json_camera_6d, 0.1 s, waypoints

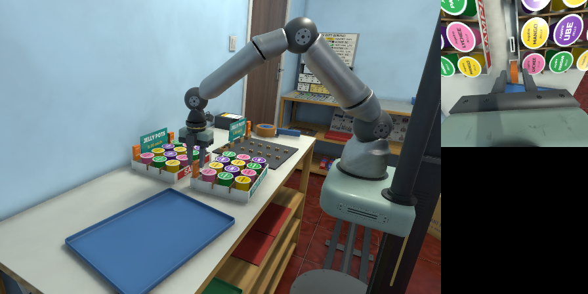R -85 55 994, -3 94 35, 92 17 -36, 34. Base. Camera 1262, 4 -93 -35
{"arm": {"position": [-0.085, 0.055, 0.994], "rotation": [0.393, -0.310, 0.866, 0.919, 0.167, -0.358], "gripper": 0.034}, "base": [0.000, 0.000, 0.000]}

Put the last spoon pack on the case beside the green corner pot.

{"arm": {"position": [-0.080, 0.011, 0.988], "rotation": [0.401, -0.308, 0.863, 0.915, 0.171, -0.365], "gripper": 0.034}, "base": [0.000, 0.000, 0.000]}
